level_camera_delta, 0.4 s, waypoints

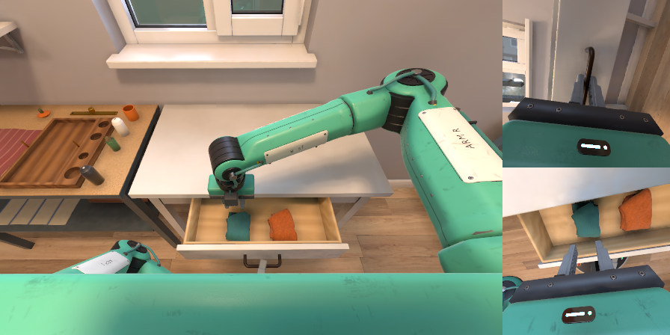R -48 529 265, 0 100 1, 100 0 1, 33. L 37 685 131, 26 17 95, 0 99 -17, 10. Base. Head 0 53. Camera 1377, 0 80 60, 100 0 0

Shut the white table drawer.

R550482502500500500526 L501501552500500500495 B500500500
